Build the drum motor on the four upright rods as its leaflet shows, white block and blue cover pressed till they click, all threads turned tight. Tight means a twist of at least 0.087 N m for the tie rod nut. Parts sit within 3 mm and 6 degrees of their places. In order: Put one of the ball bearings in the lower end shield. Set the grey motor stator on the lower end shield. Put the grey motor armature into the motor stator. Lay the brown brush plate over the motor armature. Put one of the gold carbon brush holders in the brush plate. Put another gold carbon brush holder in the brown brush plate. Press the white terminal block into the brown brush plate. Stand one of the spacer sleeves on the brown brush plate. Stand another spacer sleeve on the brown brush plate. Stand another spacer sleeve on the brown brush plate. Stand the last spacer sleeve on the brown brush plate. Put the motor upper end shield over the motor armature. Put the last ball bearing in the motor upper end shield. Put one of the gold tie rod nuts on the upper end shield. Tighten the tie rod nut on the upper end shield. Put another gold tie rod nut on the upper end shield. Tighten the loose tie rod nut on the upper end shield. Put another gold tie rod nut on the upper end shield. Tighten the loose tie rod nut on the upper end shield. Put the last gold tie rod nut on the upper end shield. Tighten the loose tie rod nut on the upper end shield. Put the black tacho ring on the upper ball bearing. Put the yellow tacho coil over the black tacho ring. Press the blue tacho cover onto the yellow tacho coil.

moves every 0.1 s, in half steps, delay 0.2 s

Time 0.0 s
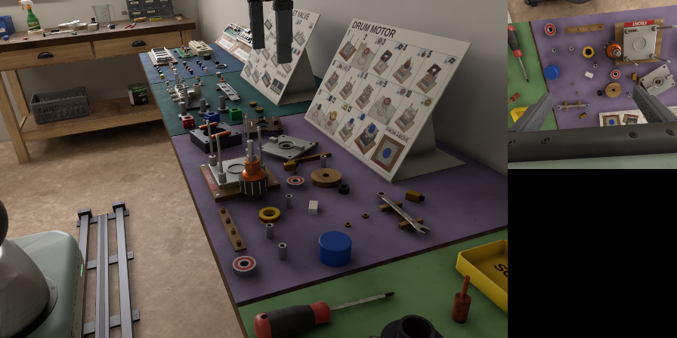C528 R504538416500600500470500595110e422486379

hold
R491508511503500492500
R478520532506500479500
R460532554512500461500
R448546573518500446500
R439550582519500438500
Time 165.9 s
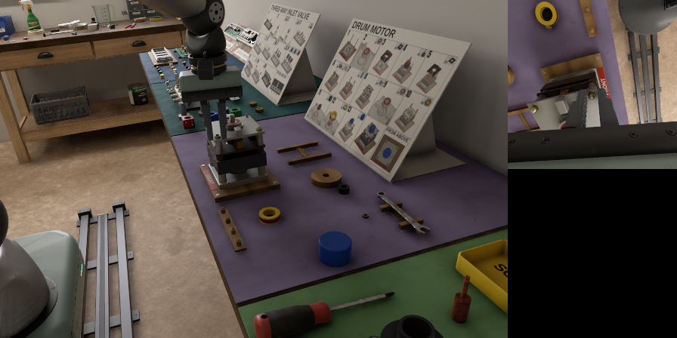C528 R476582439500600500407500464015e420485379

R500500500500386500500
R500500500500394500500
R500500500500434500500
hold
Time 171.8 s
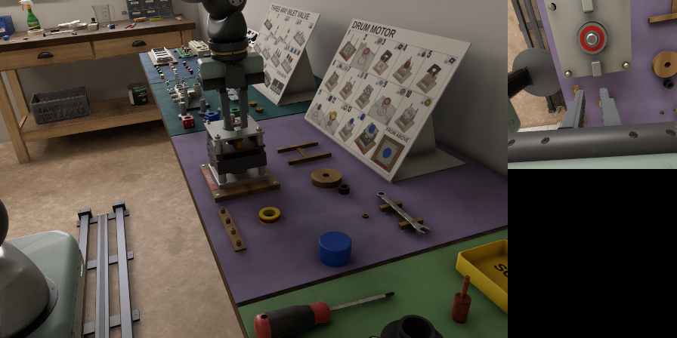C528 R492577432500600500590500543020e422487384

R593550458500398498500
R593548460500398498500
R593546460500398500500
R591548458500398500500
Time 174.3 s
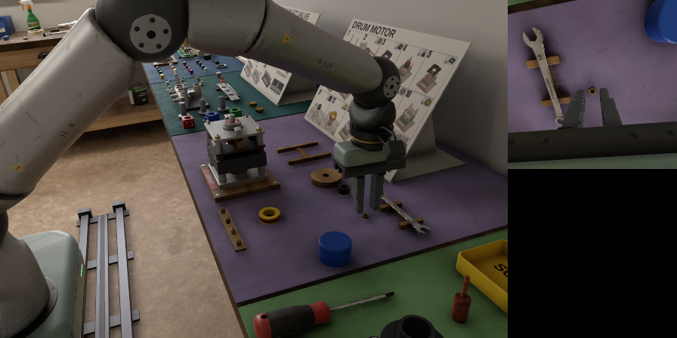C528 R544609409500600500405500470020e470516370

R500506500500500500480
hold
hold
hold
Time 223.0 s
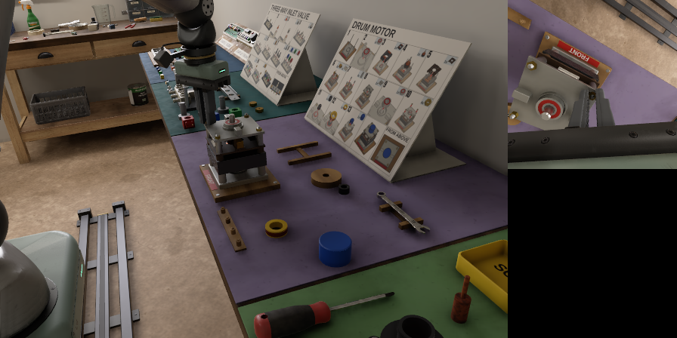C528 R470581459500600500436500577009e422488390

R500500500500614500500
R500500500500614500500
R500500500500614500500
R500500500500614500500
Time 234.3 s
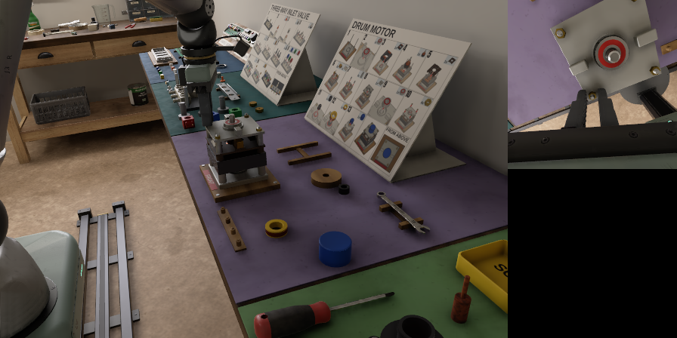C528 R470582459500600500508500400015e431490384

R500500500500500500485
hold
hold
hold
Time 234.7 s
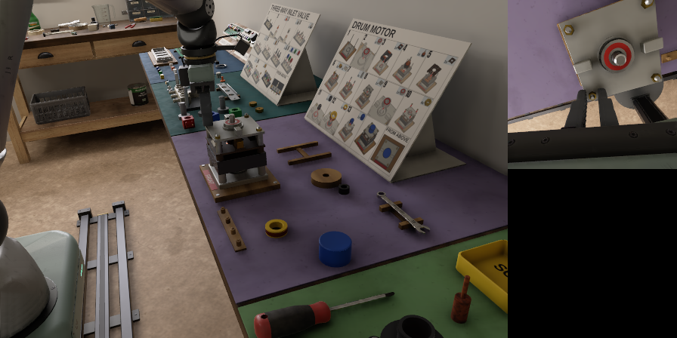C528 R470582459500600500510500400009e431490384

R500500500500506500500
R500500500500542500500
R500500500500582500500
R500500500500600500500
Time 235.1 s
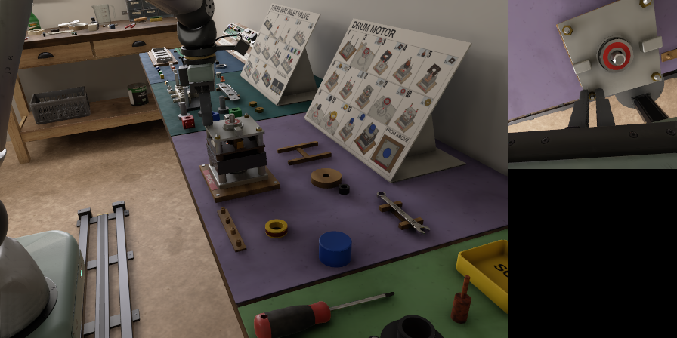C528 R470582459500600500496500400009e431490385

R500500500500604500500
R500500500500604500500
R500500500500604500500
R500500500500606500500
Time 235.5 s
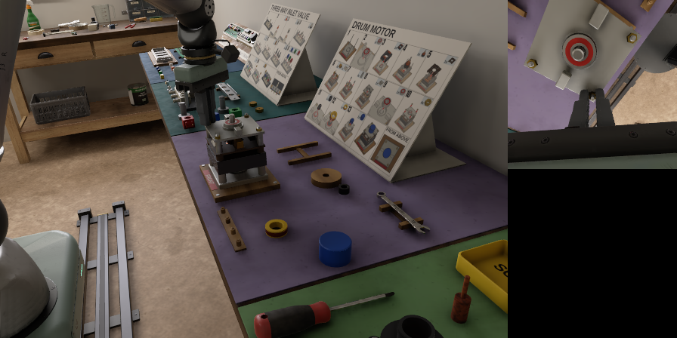C528 R470582459500600500427500432009e428489387

R500500500500606500500
R500500500500604500500
R500500500500604500500
R500500500500606500500
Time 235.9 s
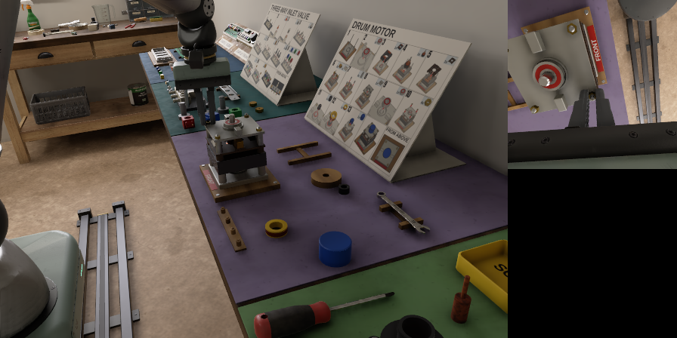C528 R470582459500600500400500505009e425489388

R500500500500606500500
R500500500500604500500
R500500500500604500500
R500500500500606500500
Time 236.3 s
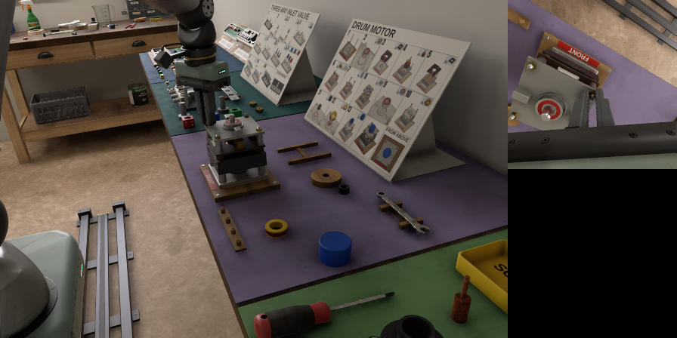C528 R470582459500600500435500576009e422488390

R500500500500606500500
R500500500500606500500
R500500500500602500500
R500500500500566500500
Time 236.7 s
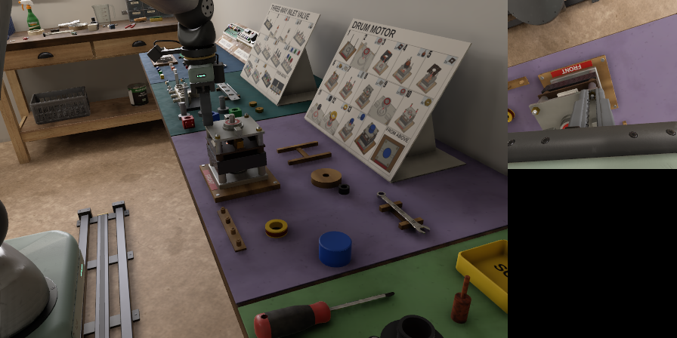C528 R470582459500600500508500600009e420488392

R500500500500526500500
hold
hold
R500500500500546500500
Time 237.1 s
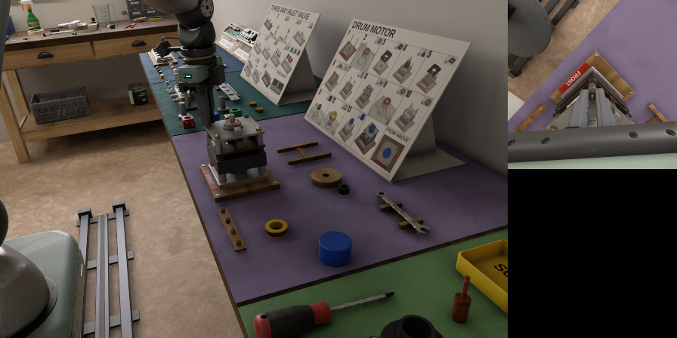C528 R470582459500600500537500593009e419488392

R500500500500590500500
R500500500500604500500
R500500500502598500500
R500500500502562500500
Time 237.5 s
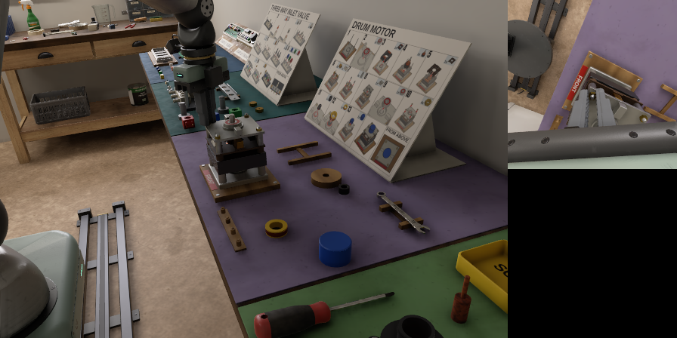C528 R470582459500600500578500562010e418488394

hold
hold
hold
R500500500498500500510
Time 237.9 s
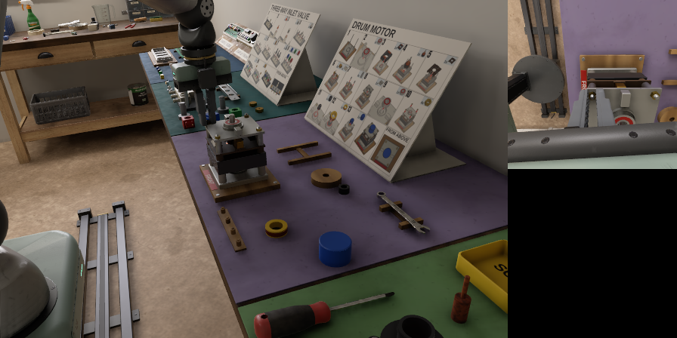C528 R470582459500600500592500539009e417488394

R500500500500500500505
R500500500500498500500
hold
hold
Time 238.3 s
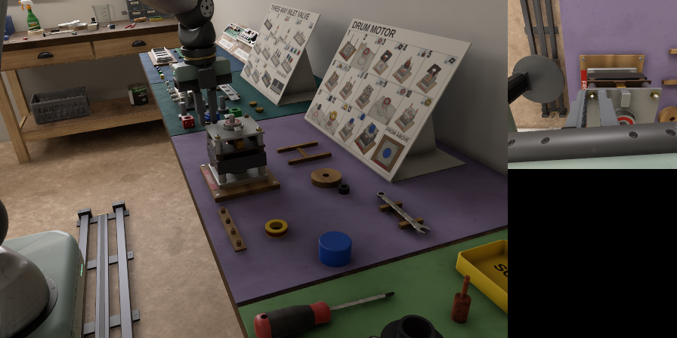C528 R470582459500600500592500539014e417488394

hold
R504484486500488500500
R512470467500470500500
R521470434500442500500
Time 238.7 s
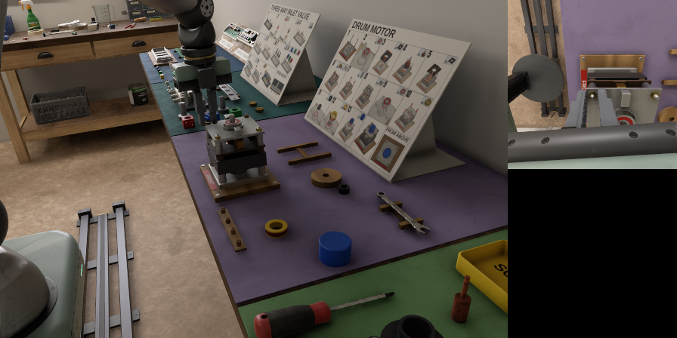C528 R470580458500600500591500543014e417488393

R528482412500422500500
R525500420500430500500
R518516446500450500500
R509528475500474500500
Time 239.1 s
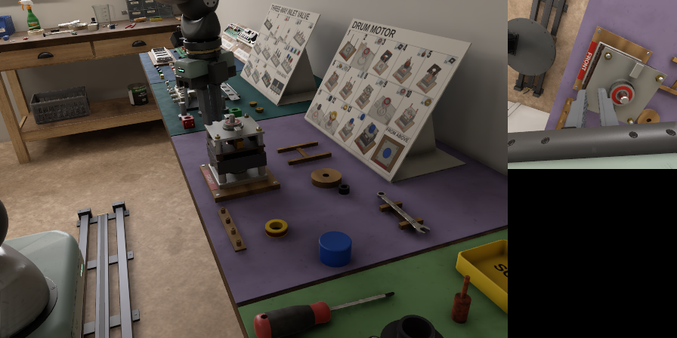C528 R475577442500600500560499580014e415485383

R503528492
R500518500498498500500
R500506500498500500485
hold
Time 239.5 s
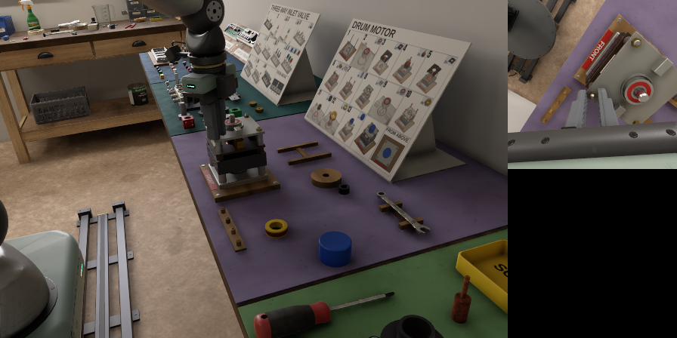C528 R477582439500600500550500587014e416485383

hold
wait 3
R500500500500546500500
R500500500500586500500
R500500500500566500500
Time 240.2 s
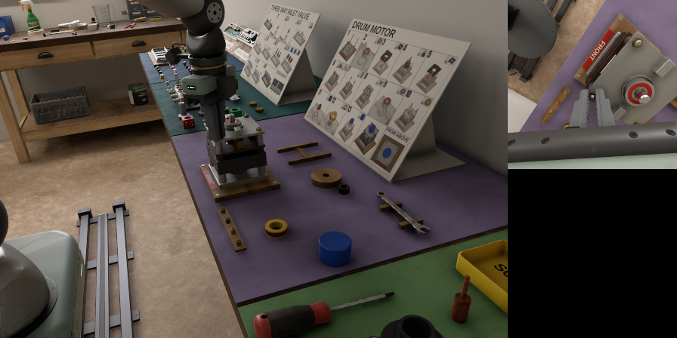C528 R477582439500600500554500584009e416485384

hold
hold
hold
R500500500500502500510
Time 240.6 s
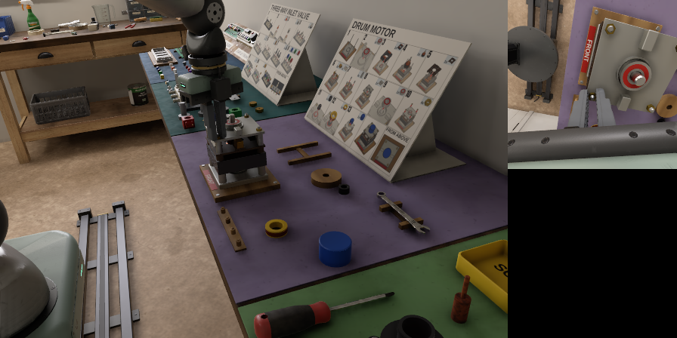C528 R477582439500600500581500559010e415485384

R500500500500500500505
hold
hold
hold
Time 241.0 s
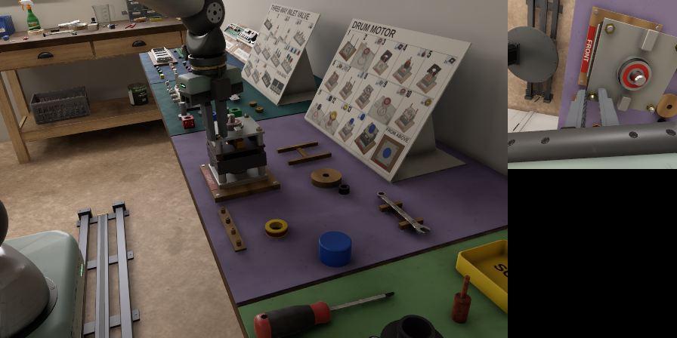C528 R477582439500600500581500559015e415485384

hold
R504474498
R514452498
R549468495
R585500491
R602530489
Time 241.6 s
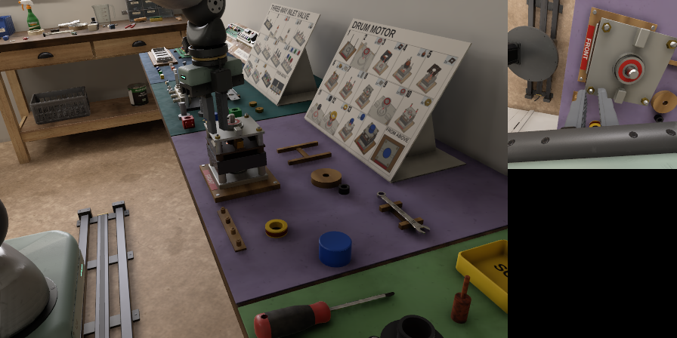C528 R479575438501600500581500559015e416485384

R602548489500498500500
R602556489
R602556489502498500523
R600556489
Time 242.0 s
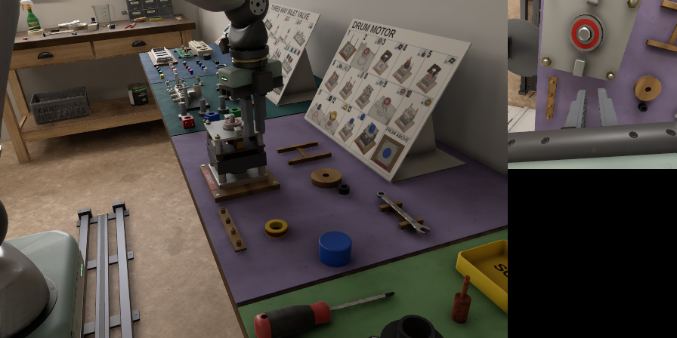C528 R501583436500600499580501560015e432492392

R600556489500498498500
R600556489
R594552490
R573542492
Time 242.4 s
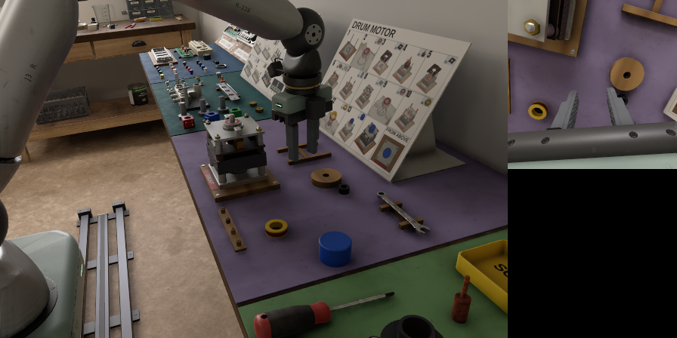C528 R523595433500600500580500561038e450505397

R549528495500498498500
R524512499
R508504501
hold
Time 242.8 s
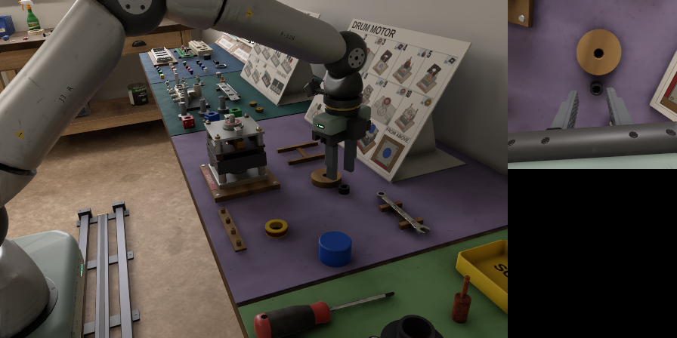C528 R538603432500600500579500561038e459514399

hold
R500520500
R500538498
R500542498
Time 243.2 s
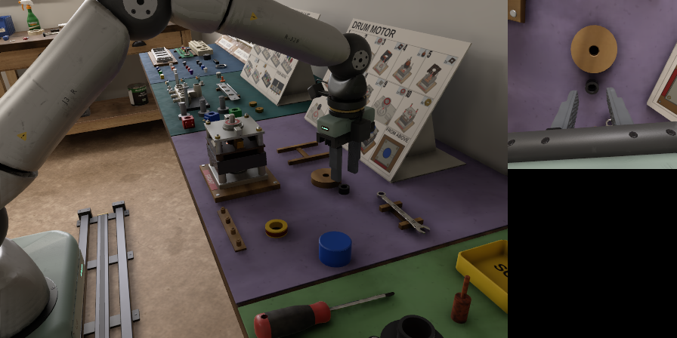C528 R538604432500600500579500561038e460514399

R500532500
R500518500
hold
hold
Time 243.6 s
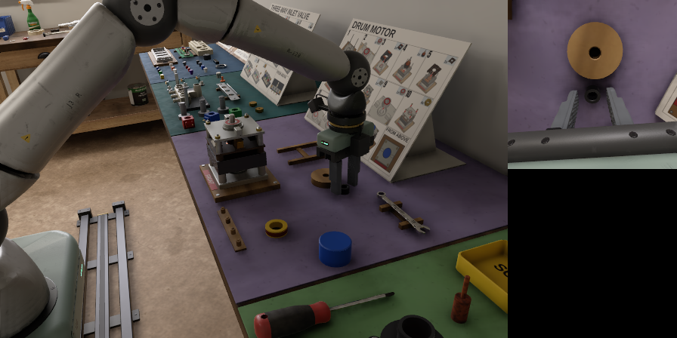C528 R538612432500600500579500561038e461517400

R500500500500500500462
hold
hold
hold
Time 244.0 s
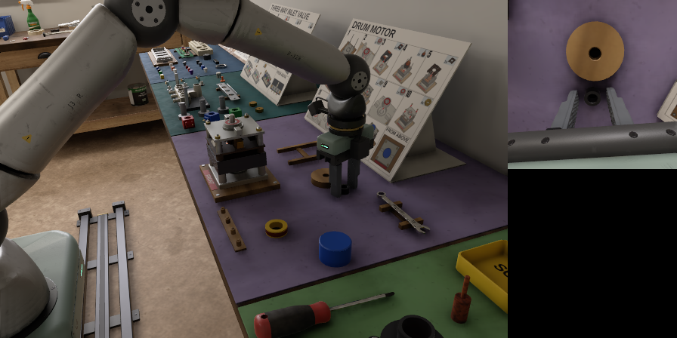C528 R538612431500600500579500561023e461517400

hold
hold
R498470502
R496438504
R481408506
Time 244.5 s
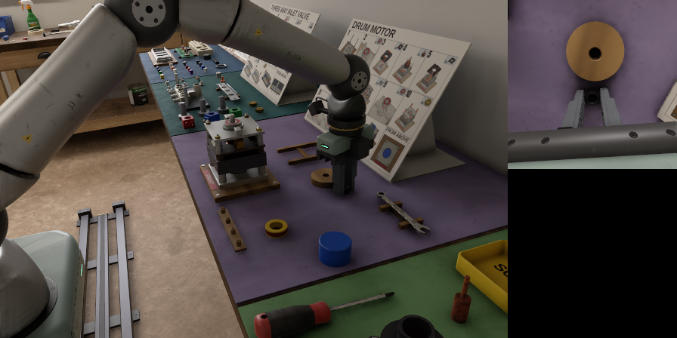C528 R538610432500600500579500561020e461516400

R464396512
R439400522
R420418530
R404436536
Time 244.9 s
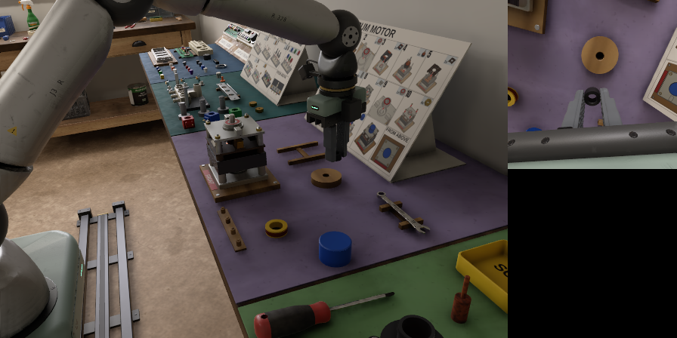C528 R530589434501600500579499561020e451506398

R395452541
R391460542
R391464540
R389464540
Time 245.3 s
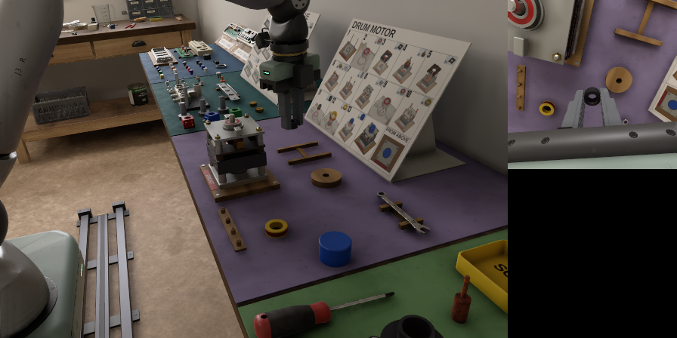C528 R508577443501600500579499561020e434494395

R397468539
R424488530
R454510517
R479514508
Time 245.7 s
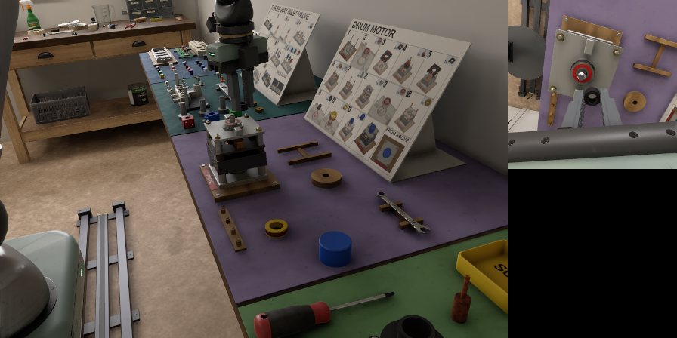C528 R486571451501600500579500561020e422489392

hold
hold
R502500500
hold
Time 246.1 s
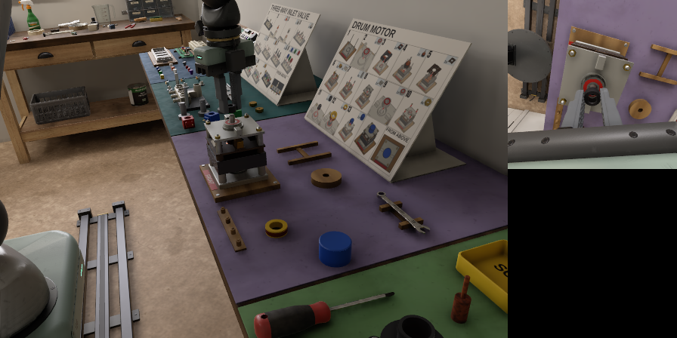C528 R483573452500600500579500561020e421488392

R502506500
R502514500
R500520500
R500520500
R500518500
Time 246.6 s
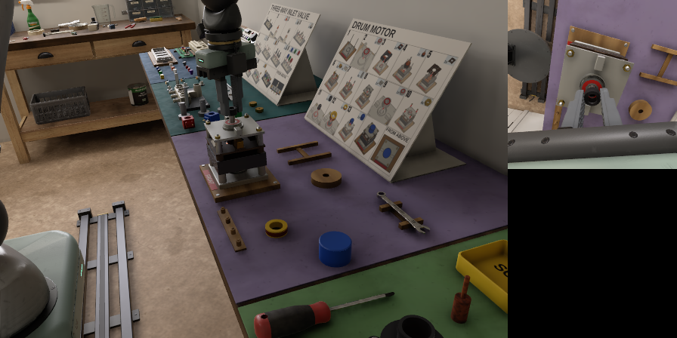C528 R484575452500600500579500561020e421489393

R500516500
R500510500
hold
hold
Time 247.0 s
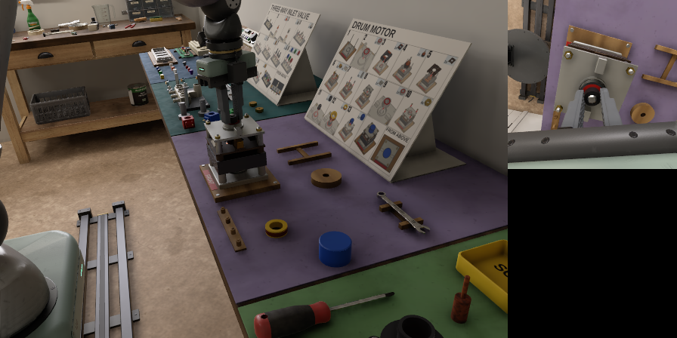C528 R484578452500600500579500561020e422489393

R500502500500500500510
hold
hold
R500500500
hold
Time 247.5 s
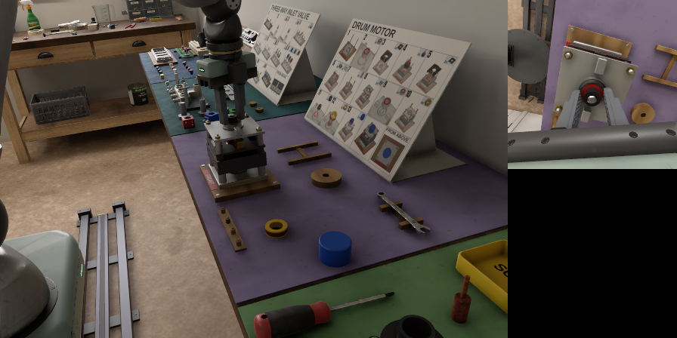C528 R484579452500600500579500561030e422489393

hold
R503478492
R508460479
R520480446
R531516415500500500525
R537534399
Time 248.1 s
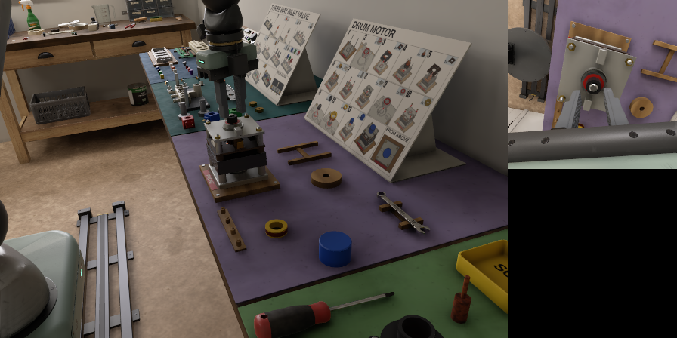C528 R486574446501600500579500561030e421488390

R537538399
R539540400
R539540400
R535542403
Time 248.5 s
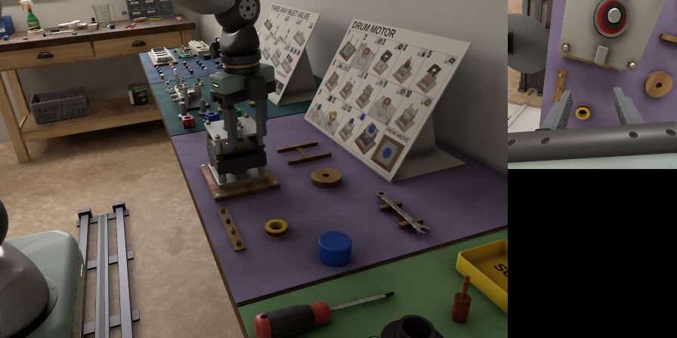C528 R494582424500600500579500561055e422487384

R532546409
R526558430
R519566452
R511562475
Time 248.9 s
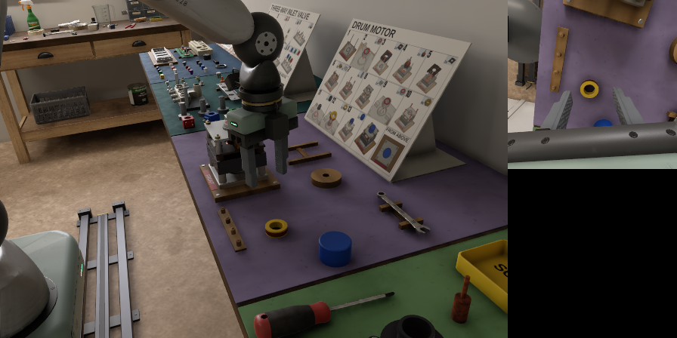C528 R501593405500600500579500561055e427488381

R503548488
R500526498500500500500
R500508500
hold
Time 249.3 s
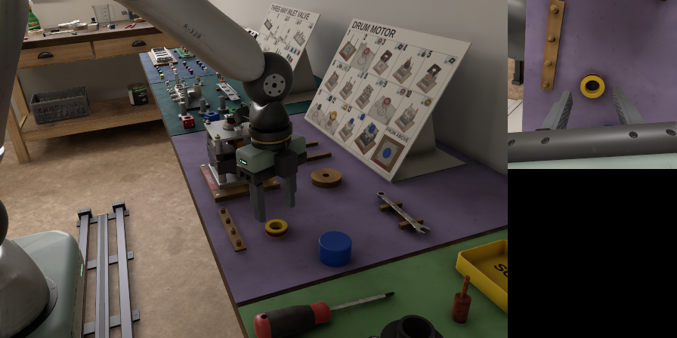C528 R502603401500600500579500561055e433490383

hold
R500518500
R500538500
R502542500
R500532500
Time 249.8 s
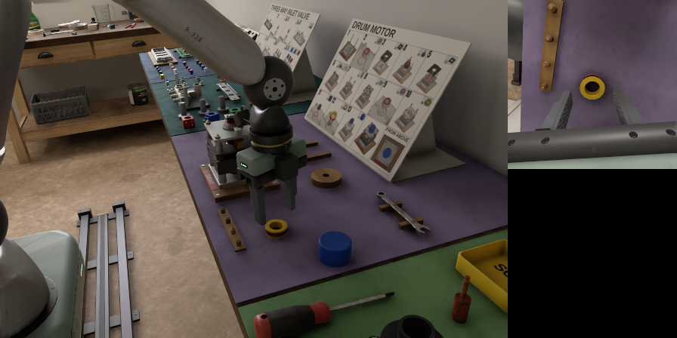C528 R502606401500600500579500561055e435491384

R500518500
R500506500
hold
R500500500500500500460
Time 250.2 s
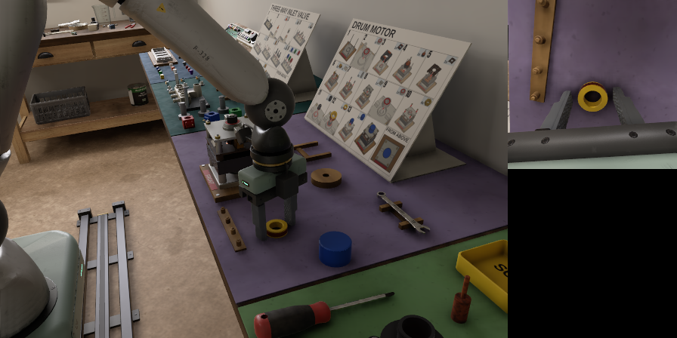C528 R503612401500600500579500561055e437493385

R500500500500500500460
R500500500500500500460
R500500500500500500490
R500500500500500500490
